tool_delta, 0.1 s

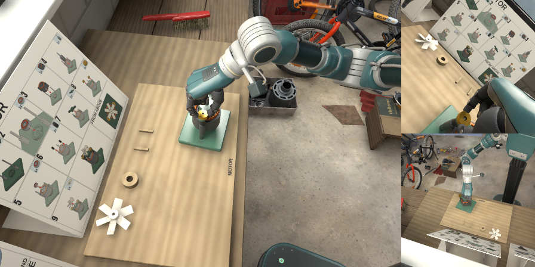R 21 584 459, 0 100 0, -100 0 -9, 10, tips 15 30 124, 16 64 126, 6 45 69, -10 41 62, -22 41 57. Camera 721, 2 83 56, 100 -3 0

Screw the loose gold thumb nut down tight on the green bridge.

R500500500500500500505t501495500i499504500m500500500r500500500l500500500
